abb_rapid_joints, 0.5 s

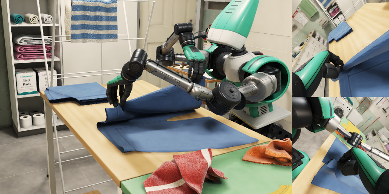R joints 109 17 -59 108 106 -83 -8, 360 102 168, 0 0 -100, -23 97 0, 0, tips 18 49 121, 17 62 127, 4 53 124, -12 51 122, -28 52 109. L joints 99 31 -44 55 89 -90 -48, 695 204 100, 3 -7 -100, -39 92 -8, 0, tips 13 -50 120, 24 -55 125, 4 -58 126, -12 -51 122, -28 -53 109. Torso joints 103. Base. Camera 881 1340 478, -23 -93 -29, -97 23 3
T_ROB_R: MoveAbsJ [109.5,16.6,-58.8,107.7,106.5,-82.8,-8.1], vmax, fine, tool0;
T_ROB_R: g_MoveTo 0.0;
T_ROB_R: Set_thumb [18.2,49.0,121.0];
T_ROB_R: Set_index [17.3,62.2,126.9];
T_ROB_R: Set_middle [3.8,53.2,124.5];
T_ROB_R: Set_ring [-12.4,50.7,121.5];
T_ROB_R: Set_little [-28.0,52.1,109.2];
T_ROB_L: MoveAbsJ [99.0,31.5,-43.6,54.8,89.2,-89.9,-47.8], vmax, fine, tool0;
T_ROB_L: g_MoveTo 0.0;
T_ROB_L: Set_thumb [13.0,-50.1,120.3];
T_ROB_L: Set_index [24.4,-55.4,125.1];
T_ROB_L: Set_middle [3.7,-57.8,125.9];
T_ROB_L: Set_ring [-12.2,-50.8,121.8];
T_ROB_L: Set_little [-27.9,-53.3,109.3];
Set_torso [103.4];
Set_base [0.0,0.0,0.0];

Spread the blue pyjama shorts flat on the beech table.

T_ROB_R: MoveAbsJ [109.4,16.8,-58.8,107.7,106.6,-82.8,-8.2], vmax, fine, tool0;
T_ROB_R: Set_thumb [19.8,74.6,105.4];
T_ROB_R: Set_index [19.3,35.6,115.7];
T_ROB_R: Set_middle [4.7,45.7,120.6];
T_ROB_R: Set_ring [-12.3,51.1,121.4];
T_ROB_R: Set_little [-27.9,52.1,109.2];
T_ROB_L: MoveAbsJ [99.1,31.2,-43.7,54.5,89.1,-89.8,-47.9], vmax, fine, tool0;
T_ROB_L: Set_thumb [19.6,-74.4,105.1];
T_ROB_L: Set_index [19.7,-37.2,116.9];
T_ROB_L: Set_middle [4.8,-46.1,120.2];
T_ROB_L: Set_ring [-12.2,-51.4,121.8];
Set_base [-27.1,103.4,-1.6];
